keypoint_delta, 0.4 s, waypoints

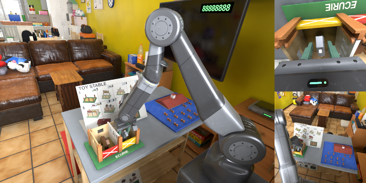R -46 573 631, -12 98 16, -81 0 -58, 42. Base. Camera 1383, 3 44 90, 100 -6 0

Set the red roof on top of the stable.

R508408510501500498499500501 B500500500
